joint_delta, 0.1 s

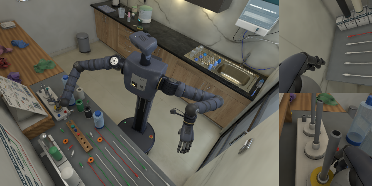R joints 48 65 -77 82 40 -91 172, 449 -596 911, 31 -33 -89, -72 -69 0, 31, tips 16 15 125, 15 78 125, 6 45 63, -10 43 56, -22 41 51. L joints 108 107 -86 137 74 -84 49, 360 429 1211, 0 0 -100, -94 -34 0, 96, tips 15 12 123, 21 -106 124, 4 -106 125, -13 -107 122, -28 -104 102. Torso joints 827. Base. Camera 883 335 2079, -62 -25 -74, -48 87 11

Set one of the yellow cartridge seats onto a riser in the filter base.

R492493499489496510505485t501512499i501489498m500500500r500499500l501499501 B500500500
